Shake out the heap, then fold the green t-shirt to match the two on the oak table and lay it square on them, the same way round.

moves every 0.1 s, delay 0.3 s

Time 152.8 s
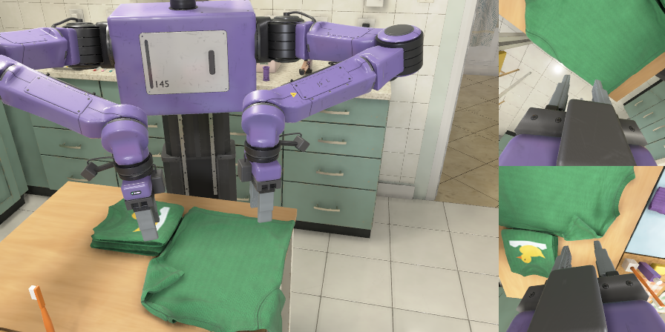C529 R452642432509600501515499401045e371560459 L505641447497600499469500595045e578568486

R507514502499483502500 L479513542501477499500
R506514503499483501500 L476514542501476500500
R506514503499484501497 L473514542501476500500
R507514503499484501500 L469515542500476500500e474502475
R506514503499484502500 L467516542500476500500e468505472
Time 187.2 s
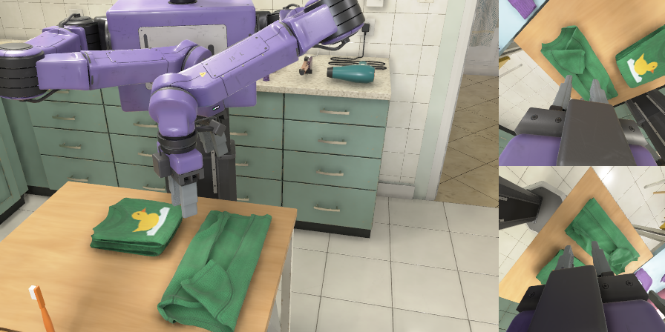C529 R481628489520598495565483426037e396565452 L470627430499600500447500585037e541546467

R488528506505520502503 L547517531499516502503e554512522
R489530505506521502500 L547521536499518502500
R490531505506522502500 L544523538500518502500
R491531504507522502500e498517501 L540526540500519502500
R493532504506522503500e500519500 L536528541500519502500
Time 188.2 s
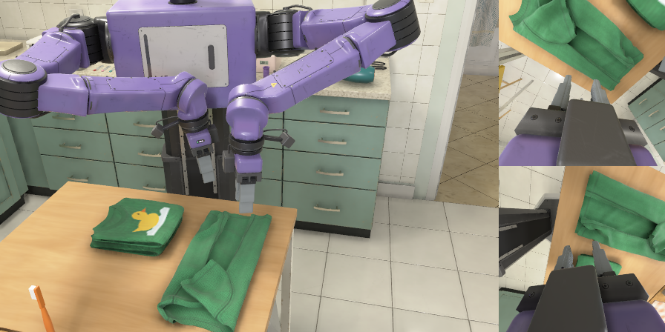C529 R474646492515599500527496404040e395574452 L497640452494600499482500598040e573554483

R506533500500520501503e515520503 L513543548500516502503
R507531500500519501500e514522504 L509543546500515502500
R507528500500517501500 L505540542500514501500
R507522500500513501500 L502533535500511501500
R505517500500510501500 L500525527500508501500
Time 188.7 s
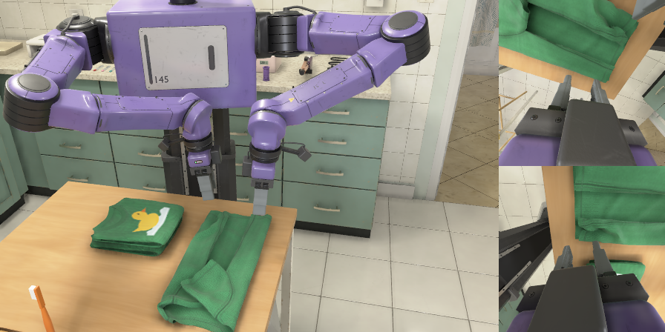C529 R475660493512599500496501400043e399581452 L506656472491600500508500600043e583564493

R504510500 L500516517
R502505500
hold
hold
hold
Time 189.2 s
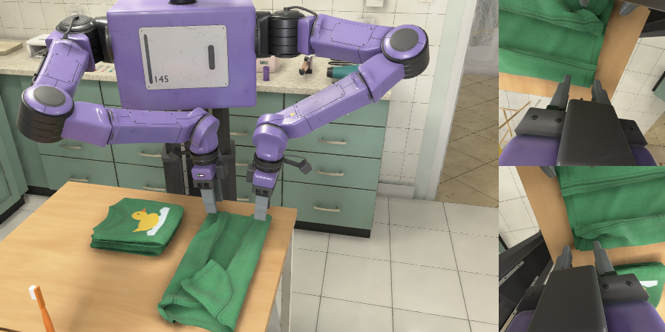C529 R477669493510599498478500402043e403587454 L507668485489599502522501598043e585571494

R500502500 L500502501
R500504500499500500500 L500504501
R500508500498500501500 L500508501499500500500e498509500
R500511501498500501503 L500511502498500499503
R500514501498500502500 L501514502497500499500
R500514501498500502500 L501514502
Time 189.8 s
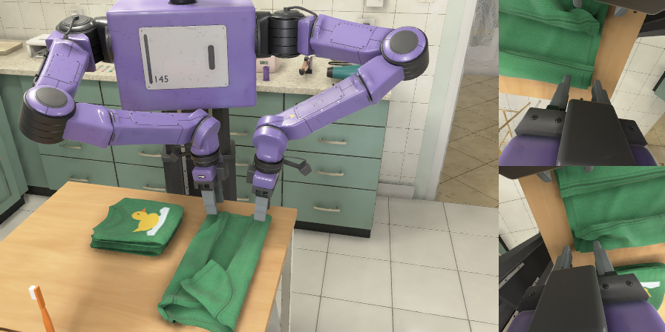C529 R477670493510599498478500403043e404588454 L507670486489599502523501597043e584572494

R500513501 L501513502497500500500
R500510501498500501500 L500510502
hold
hold
hold
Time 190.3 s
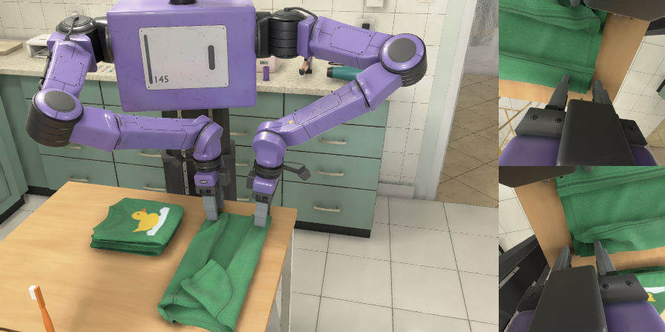C529 R478674493508600495478497403046e407590454 L507674486490599499523503597046e584576494

hold
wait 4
R500501499500500500493 L500501499500500500493
R500501499500500500485 L500501499500500500485
R499501498e496504501 L500500498
R499500498500500500490e496504501 L500500498500500500490
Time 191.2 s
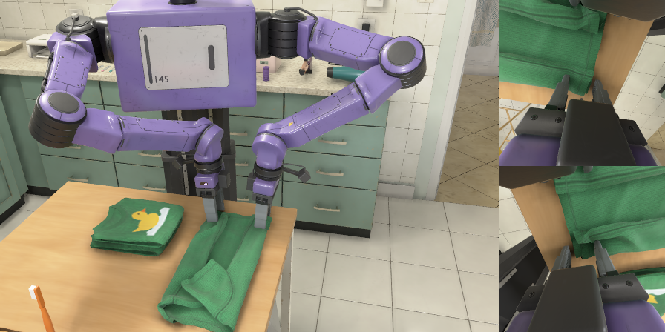C529 R477676493508600494477495403046e408590455 L507676487490599497523505597046e584577494

R499500498500500500490e496504501 L499500498500500500490
R499501498501500500493e498500500 L499501498500500500493
Re498500500 L499501498
R500501498501501500493 L500501498500500500494
R499501497 L500501498
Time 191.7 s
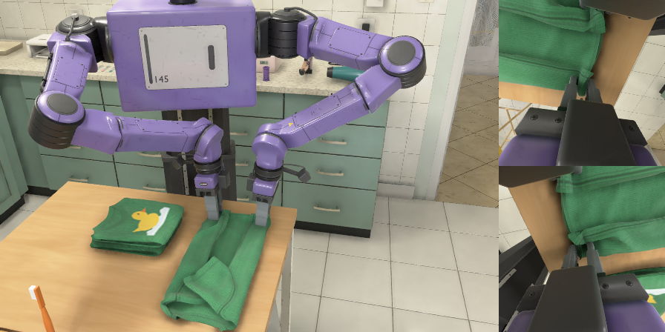C529 R477676493508599493478495403021e407591455 L507676486490599497523505597021e584577493

L500501498
R499502497500500500500 L499501497
hold
hold
L500501498
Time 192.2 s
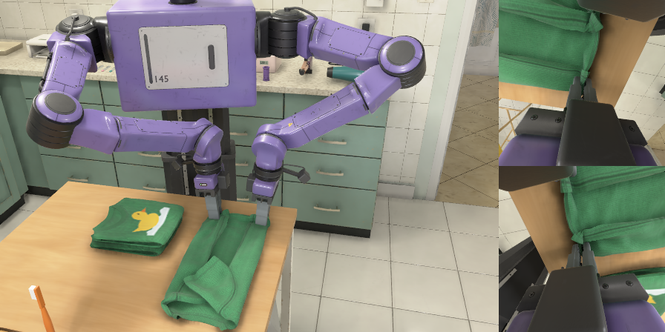C529 R477676492508600494477496403008e406591455 L507676485490599497523505597008e583577493

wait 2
R499497497 L500496497
R498491495 L500490495501500499500
R497483492501500500500 L499482492
R497475490502500500500e488483495 L497474489502500499500
R496469485503500500500e482481495 L496469485503500499500
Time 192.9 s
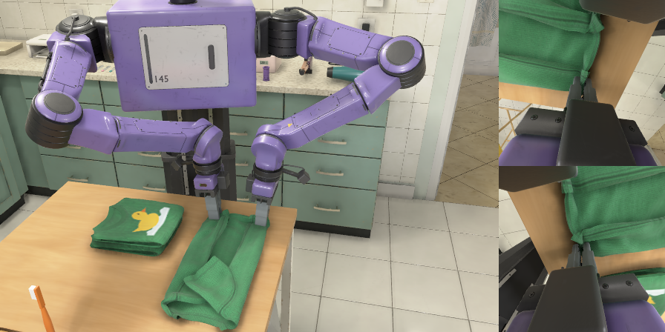C529 R477676491508600494477496403008e406590455 L507676485490599497523505597008e583576492

R495465480503500499500 L494465480503500499500
R494465475503500499500 L493464474503500500500
R493465471503500499500 L492465470503500500500e493480493
R492468468503500499500 L492467467503501499500e492482491
R492470466503500500500 L491470465503501499500
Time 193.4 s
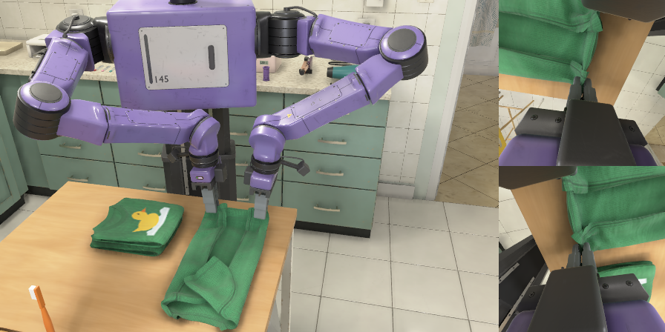C529 R476666487508600496477498403007e401584453 L506666480491600500523502597008e583570492

R491474464503500500500e474486502 L491474463504500499500
R491477462503500500500e475490503 L490477461
R490480460503500499500 L490480459503500500500
R489483458504500499500 L489482458503500500500
R489486457 L489485457503500499500
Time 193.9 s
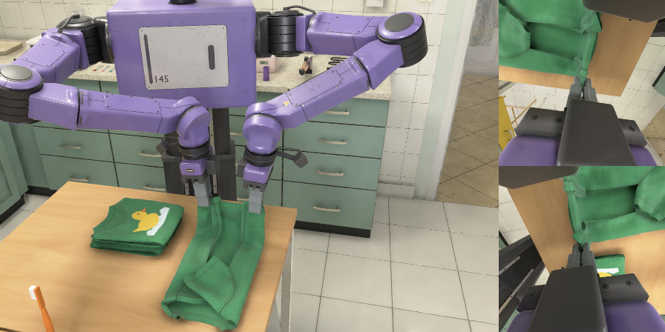C529 R473654475509600501477503403007e391576452 L503654467492600504523498597008e579562488

R489489456503500499500e485498504 L488488457503500499500
R489493456503500499500e487504504 L489493456503500499500
R489498456504500499500 L489497456504500500500
R489503456504500499500 L489503457504500499500e474509479
R489508457504500499500 L489507458504500499500
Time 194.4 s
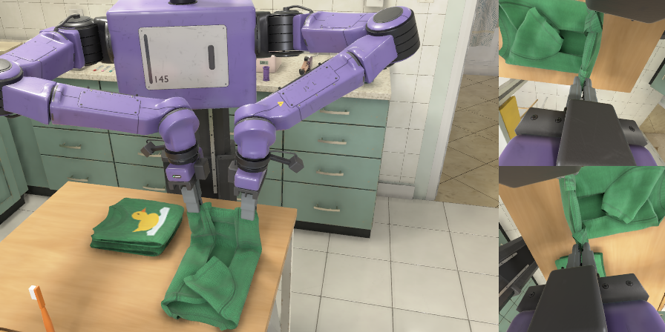C529 R469647458510599505477507403007e382573454 L499647451493599509523493597008e572558480

R490511460504500499500 L490511461503500499500
R491513465 L491513465503500500500
R493513472502500499500 L493512472502500500500
R495511479502500499500 L494510478
R497507487e503509500 L497507487
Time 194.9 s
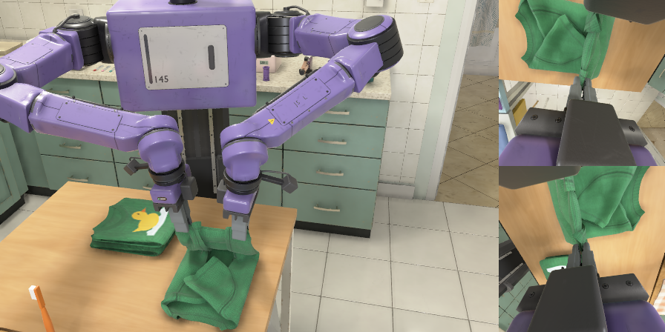C529 R465648441511599511478513403007e379576455 L495648434494599514523487597008e561561472

L498504493500500500500
hold
L500500500
hold
hold
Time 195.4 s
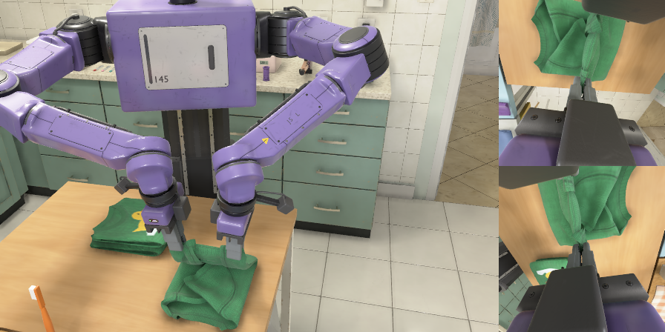C529 R463652433512598514478516404007e380579455 L493652426494598516523485596008e554565468

hold
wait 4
R500502497 L500502497
R499504493 L499504493501500499500
R498508489 L498508488
R497511485501500500500 L496511484
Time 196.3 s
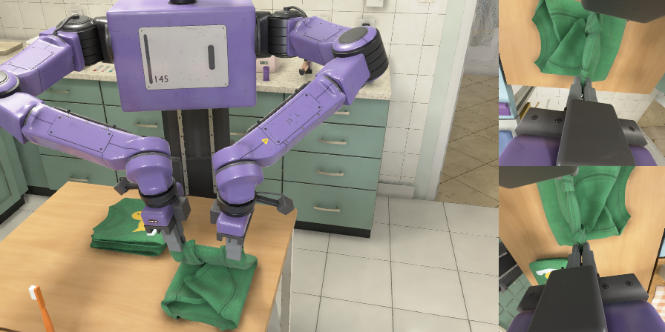C529 R463652433512598513478516404007e380579455 L493652426494598516523485596008e554565468

R496515482 L496515481501500500500
R496519480e505506500 L495518479e481520493
R496521481e509514500 L496521479
R497523482501500500500 L496523480
R498525484 L497525482500500500500
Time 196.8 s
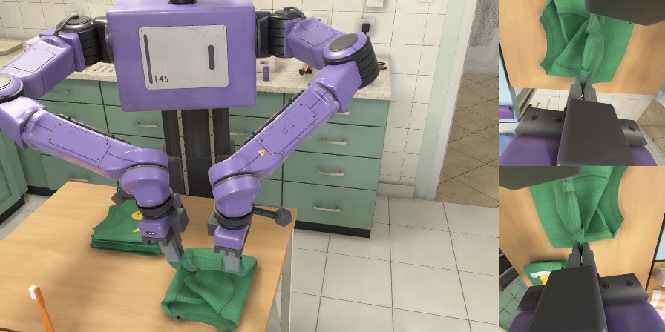C529 R463655429512598514478517404007e382581455 L492655422495598518523484596008e550568466

R498526485 L497526484
R498526488 L498526486
R499524490 L498524489
R499520493 L499520492
R499516495 L499515494
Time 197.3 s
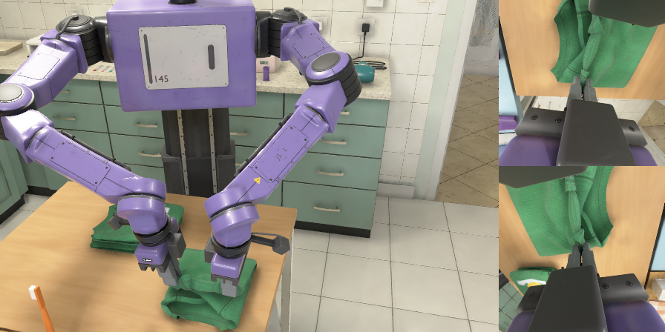C529 R461666421512598516478518404007e386586455 L491665414495598519523483596008e542576463

L499510497
L500505498
R500502500499500500500
hold
hold
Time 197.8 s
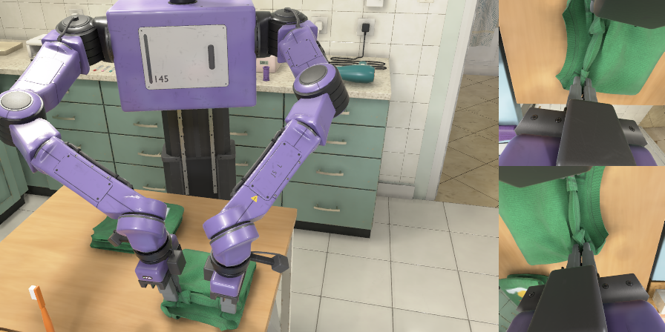C529 R461672419513598515478518404007e389590455 L490672411495598519523483596008e536581463

R500500500
hold
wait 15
R499498498496500501514e496501501 L500498497495500501514
R498497495491500502530 L500496493491500502532e515494502
R496496491488500503500 L500495489488500503500e520493504
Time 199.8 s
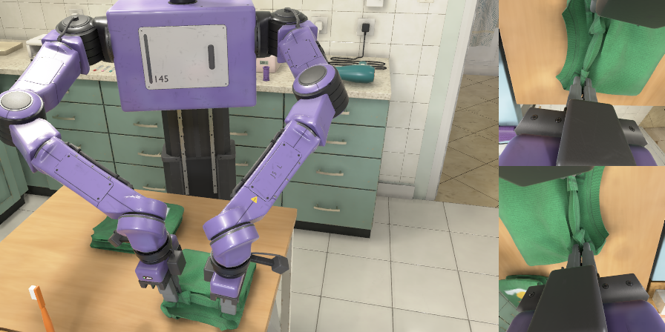C529 R461673419513598515478517404007e389590455 L490672411495598518523483596008e536582463

R496496489487500503512 L501495486488500503514
R496497489 L500498486491500502500
R496501490 L501501486
R497506493501500500500 L500506490500500500500
R498510496504500499500 L500511494504500499500
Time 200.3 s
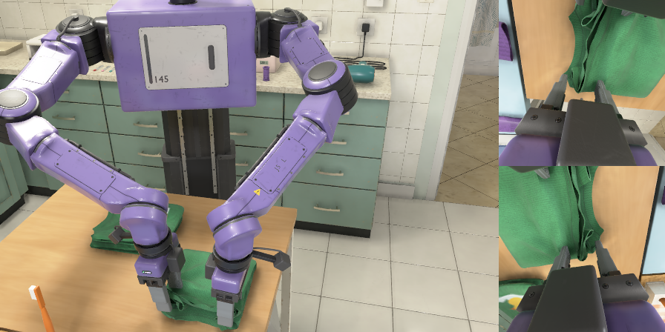C529 R460671416510599503477505403049e387589455 L490671407492599507523495597054e540580464

R499512499506500499500 L499513498506500499500
R500512500505500499500 L500512500505500499500
L500508500
hold
hold
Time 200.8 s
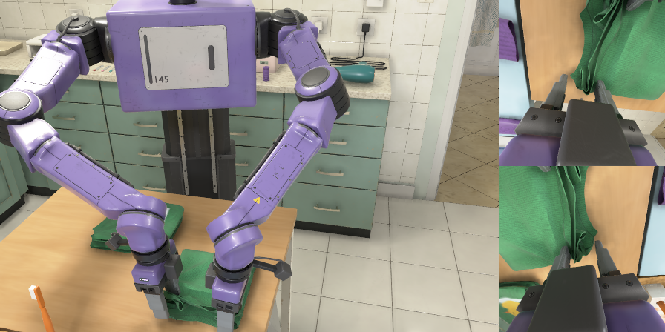C529 R459674414510599505477507403049e388590455 L490674404493599508523494597054e537583463

L500501500
hold
hold
hold
hold
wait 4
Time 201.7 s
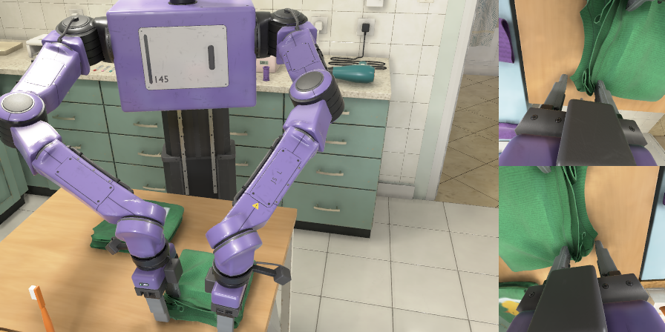C529 R459675414510599507477509403049e389591455 L490675404493599510523492597054e534585463

R500502501500500500493 L500501501500500500492
R500502502500500500486 L501501502500500500484
R500502502 L501501503
R500502503500500500490 L501501503500500500490
R500502503500500500490 L501501503500500500490
R500503503500500500494 L501501503500500500493
R500503503 L501502503
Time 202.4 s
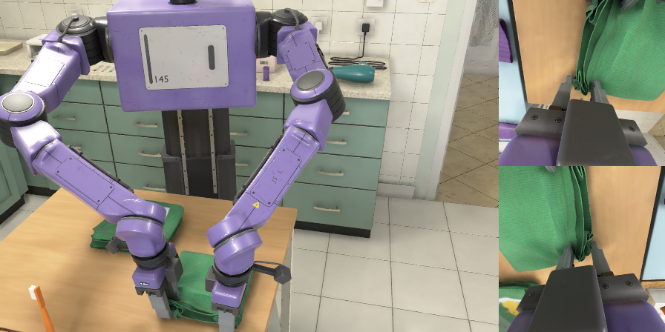C529 R459675415511599507478509403036e389591455 L490675405493599510523492597038e535585463

R500503503500500500490 L501502503500500500490
R500503504500500500490 L501502503
R500503504500500500495 L501502504500500500494
R501504504 L501502504
R501504503 L501503504501500500495
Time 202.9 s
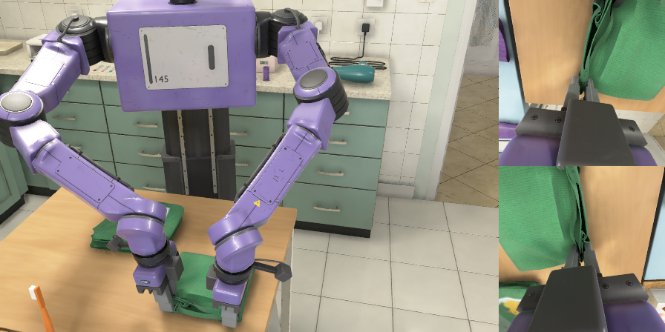C529 R460675416511599507478509403013e389591455 L491675406493599510523492597014e536584463

R501504503 L501503504501500500495
R501504504 L501503504
L501503503
hold
hold
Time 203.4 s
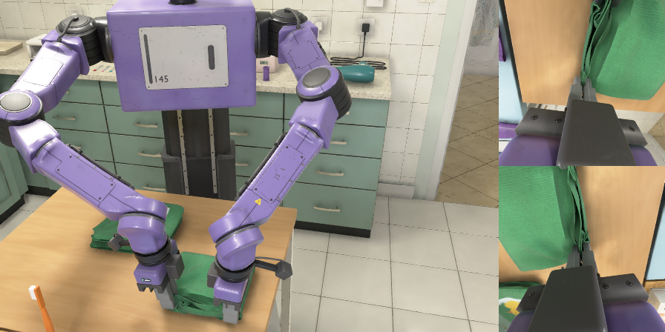C529 R460675417511599507478509403008e388591455 L491675407493599510523492597007e538583463

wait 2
R500500501 L500499501
R500496502501500500500 L500495502501500499500
R501490502502500500500 L500489503502500499500
R501484503503500500500e498496499 L500482503503500499500
R501479504504500500500 L500478505504500499500
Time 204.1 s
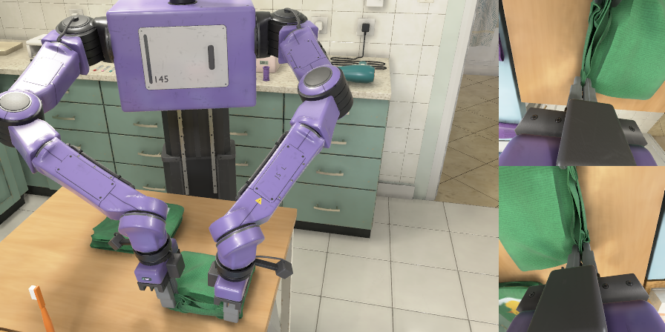C529 R460675417511599507478509403008e388590455 L491675408493599510523492597007e538583464

R501476505504500499500 L501475506504500499500
R502475507504500499500 L502475508504500499500e508489500
R502476508504500499500 L503476509504500499500
R503479509504500499500 L502480508504500499500
R502484508 L502485507
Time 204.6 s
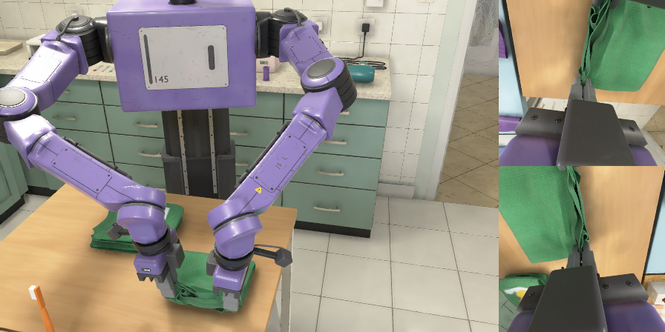C529 R460668419512599511478513403008e387588455 L491668410494599514523488597006e540579463

R501490505502500500500 L501490505
hold
L500498502501501500500
hold
hold
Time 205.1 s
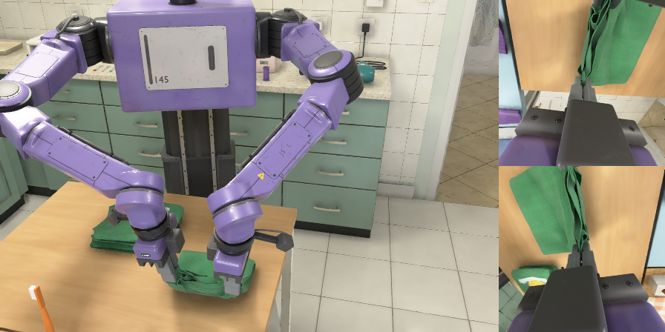C529 R461661421513598514478517404008e385584455 L492661412495598518522484596006e543575464

L500500500
hold
R500499501
R500496503 L501496503
R501490506 L501491506499500500500
R502483510499500500500 L503483510
R503476513498500500500e492489500 L504476514498500500500
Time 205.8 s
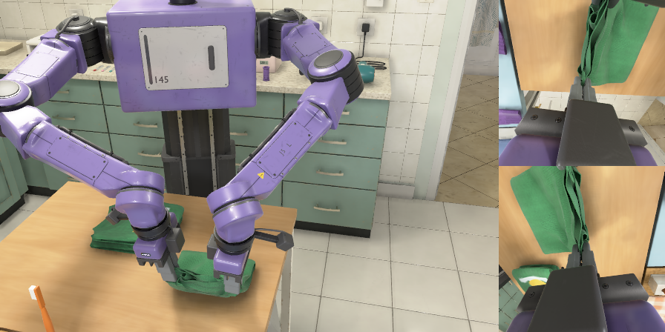C529 R461661421512598515478517404008e385584454 L492661412495598518523483596006e543575464

R504470517497500501500 L505470518498500500500
R505466520497500501500 L505465521497500501500
R506463522497500501500 L506463524497500501500e529473514
R506463524497500501500 L506463525497500501500e529474516
R506464526496500501500 L507463527496500501500e530477518
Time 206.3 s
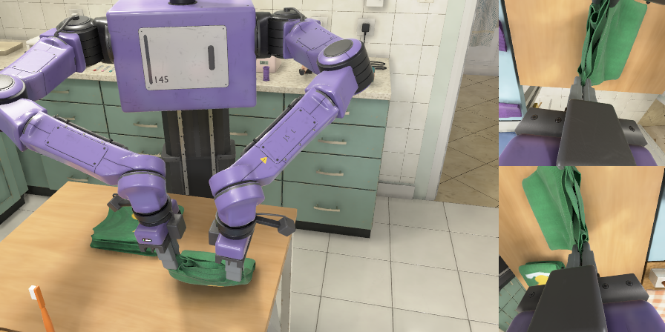C529 R462655425512598513478516404008e382581455 L493655416495598516523485596006e548569465

R506465527495500501500 L507464528496500501500
R506465527495500502500e497476501 L507464528495500501500
R506465527495500502500e499476501 L507464527495500501500
R505464524495500502500e498475502 L506463525495500501500
R504463520495500501500e500476502 L505462522496500501500
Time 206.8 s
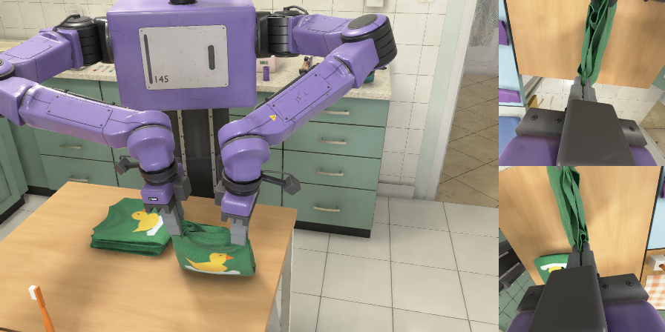C529 R464641434511599508477510403008e379571455 L496640426493599511523491597006e560559472

R502464516496500501500e498477503 L503463518496500501500
R501467512497500501500 L501466514497500501500
R500473509498500501500 L501472510
R500479505 L501479506
R500487503 L500487503
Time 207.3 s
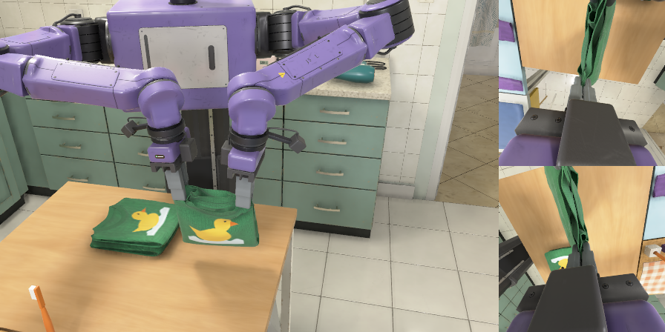C529 R466627443509600500477502403008e379562455 L498626435492600504523498597006e569551480

L500493501500500500500
hold
hold
hold
hold
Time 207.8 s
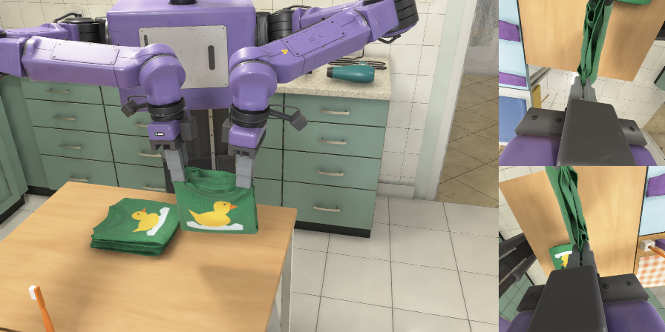C529 R466619445509600498477500403008e378556456 L498618438491600502523500597006e570547483

hold
hold
hold
L500500501499500500500
hold
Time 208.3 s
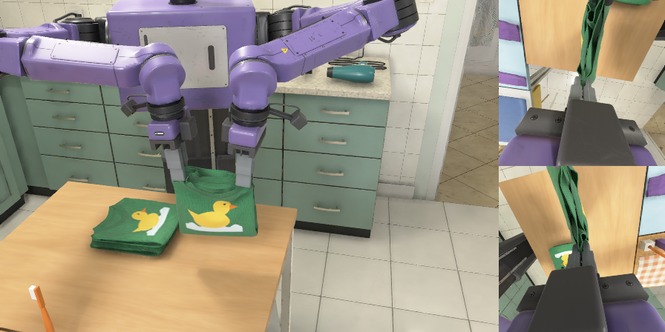C529 R466619445509600498477500403008e379556456 L498618438491600502523500597006e570547483

hold
L500500500
hold
hold
hold
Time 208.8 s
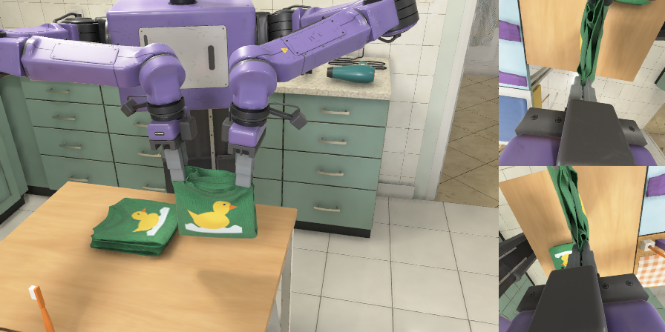C529 R466619445509600499477501403008e379556456 L498618438491600502523501597006e571547484

hold
hold
hold
hold
hold
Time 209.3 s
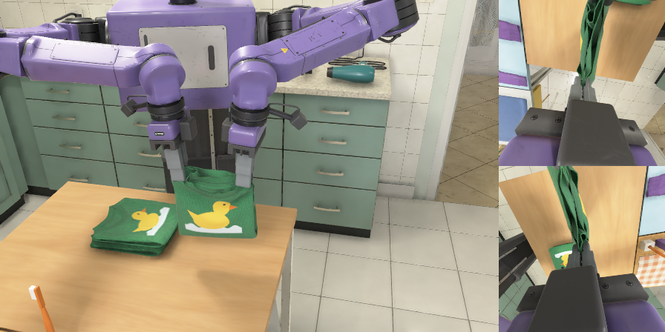C529 R466619445509600499477501403008e379556456 L498618438491600501523501597006e571547484

hold
hold
hold
hold
hold
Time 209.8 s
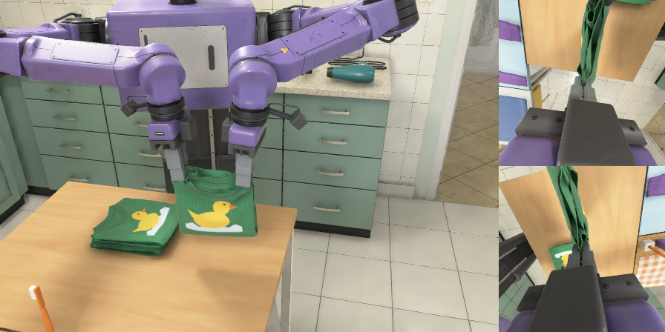C529 R466619445509600499477501403008e379556456 L498618438491600501523501597006e571547484

hold
hold
hold
hold
hold
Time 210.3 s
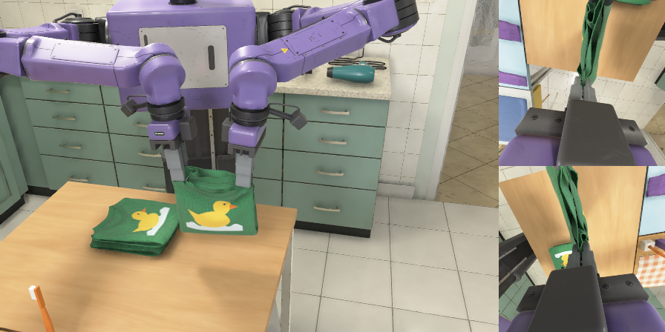C529 R466619445509600499477501403008e379556456 L498618438491600501523501597006e571547484

hold
hold
hold
hold
hold
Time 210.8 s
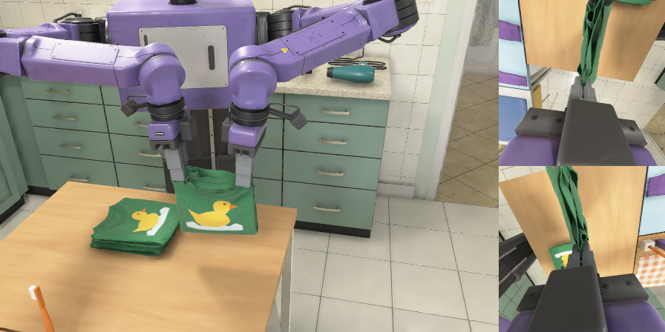C529 R466619445509600499477501403008e379556456 L498618438491600501523501597006e571547484

hold
hold
hold
B500500503
B500500513
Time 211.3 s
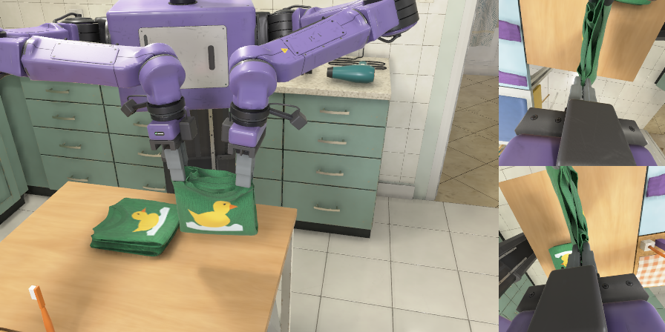C529 R466619445509600499477501403008e379556456 L498618438491600501523501597006e571547484

B500500528
R502500500 B500500543
L503500501 B500500555
R503500501 B500500565
B500500572
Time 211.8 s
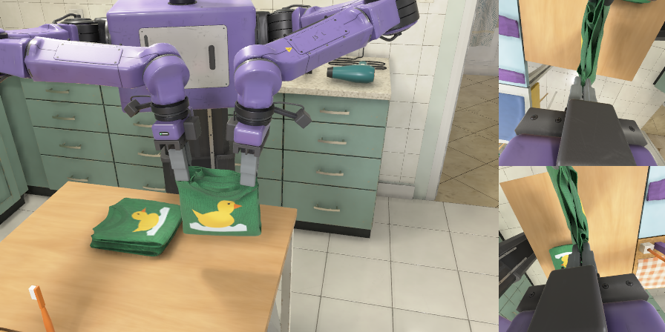C529 R469619446509600499481501402008e382556453 L501618439491600501520501598006e573547488

L501499501 B500500575
R500499501 B500500576
B500500573
B500500568
B500500560
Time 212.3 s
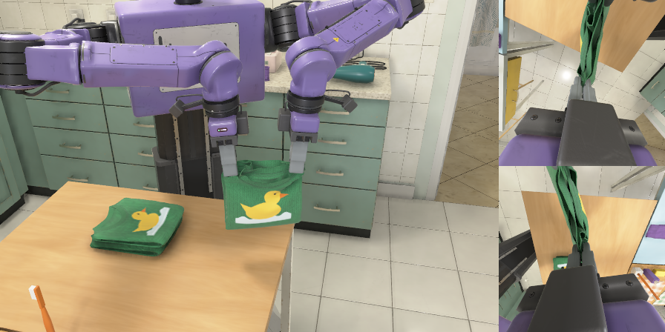C529 R494619451509600501504501400008e406556437 L526618452491600499496501600006e584547516

L499500500 B500500550
B500500536
R498500499 L498500499 B500500521
B498500508
R498500498 L498500498 B490500501
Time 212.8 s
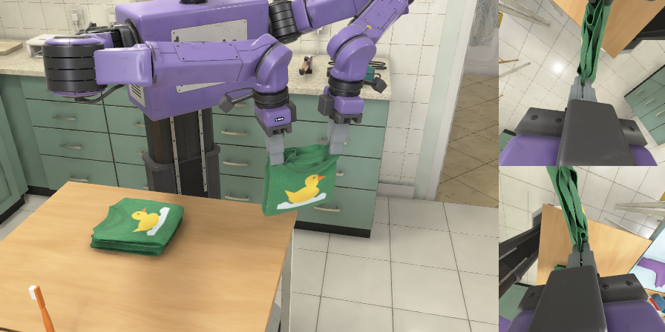C529 R516619462508600503528501404008e434556428 L547618471491600497473501596006e587547546

B477500499
B463500499
R497497505499500499500 B451500499
B443500499
B438500499
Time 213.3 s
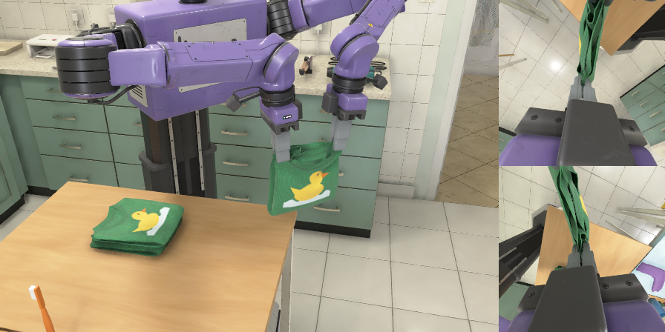C529 R517619466508600504531501405008e435556430 L547619476491600497469500595006e585547554

B438500499
B442500499
B450500500
B460500500
B473500500
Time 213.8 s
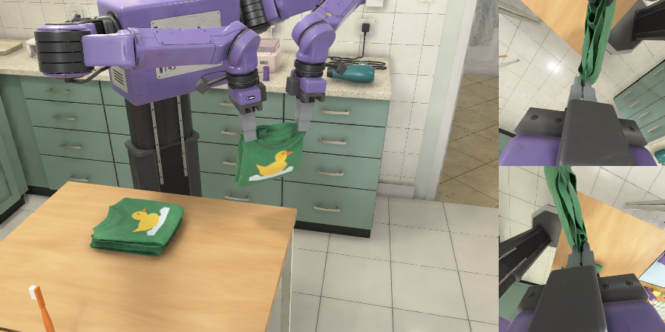C529 R498619491509600503531500405008e418556454 L529618501492600496469501595006e567547578

B488500499
B498500495
R502502496 B501500485
B501500473
L498499500 B500500461
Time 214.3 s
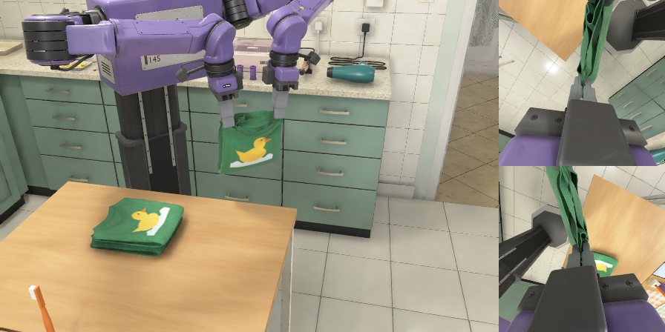C529 R487618506509600502531499405008e407556469 L518617516492600496469501595006e557547592

B500500450
R497499500 L497499500 B500500441
B500500433
B500500427
B500500423
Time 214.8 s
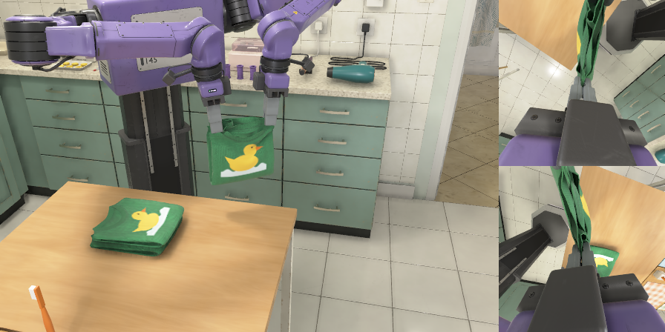C529 R478619500509600502521500402008e394556472 L510618506491600497480501598006e556547578

L498499500 B500500421
B500500420
B500500420
B500500424
B500500429
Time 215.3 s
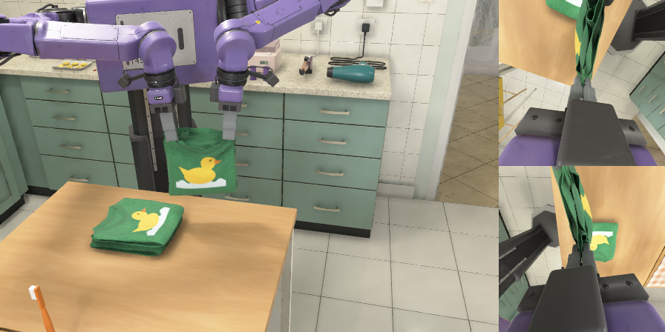C529 R456619490509600500497500400008e364556486 L488618489491600500503501600006e549547545

L501500501 B500500436
B500500443
B500500453
B500500464
L502499500 B500500475
